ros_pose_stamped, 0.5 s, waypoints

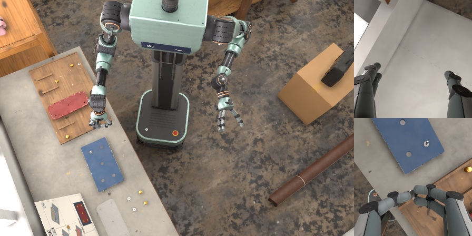R 400 -321 947, 23 -6 -97, 10 -99 9, 5, tips 0 -13 129, 12 9 131, -12 9 130. L 384 371 1171, 90 36 -23, -43 78 -45, 126, tips 0 75 145, 12 -74 147, -12 -74 147. Base. Camera 922 62 2539, -37 2 -93, -11 99 7
right_pose: {position: {x: 0.3996, y: -0.3214, z: 0.9473}, orientation: {x: 0.991, y: 0.055, z: 0.114, w: 0.037}}
right_gripper: {position: 0.0045}
right_thumb: {thumb_x: 0.0000, thumb_y: -0.0127, thumb_z: 0.1291}
right_index: {index_x: 0.0115, index_y: 0.0093, index_z: 0.1308}
right_middle: {middle_x: -0.0115, middle_y: 0.0086, middle_z: 0.1304}
left_pose: {position: {x: 0.3845, y: 0.3711, z: 1.1712}, orientation: {x: -0.329, y: 0.712, z: -0.031, w: 0.620}}
left_gripper: {position: 0.1261}
left_thumb: {thumb_x: 0.0000, thumb_y: 0.0751, thumb_z: 0.1454}
left_index: {index_x: 0.0115, index_y: -0.0741, index_z: 0.1465}
left_middle: {middle_x: -0.0115, middle_y: -0.0741, middle_z: 0.1465}
base: {forward: 0.0000, left: 0.0000, turn_left: 0.000}

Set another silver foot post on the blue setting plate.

right_pose: {position: {x: 0.4759, y: -0.3099, z: 0.9256}, orientation: {x: 0.994, y: -0.100, z: 0.031, w: 0.006}}
right_gripper: {position: 0.0000}
right_thumb: {thumb_x: 0.0000, thumb_y: -0.0094, thumb_z: 0.1275}
right_index: {index_x: 0.0115, index_y: 0.0062, index_z: 0.1293}
right_middle: {middle_x: -0.0115, middle_y: 0.0068, middle_z: 0.1295}
left_pose: {position: {x: 0.3861, y: 0.3707, z: 1.1707}, orientation: {x: -0.329, y: 0.712, z: -0.030, w: 0.620}}
base: {forward: 0.0000, left: 0.0001, turn_left: 0.000}
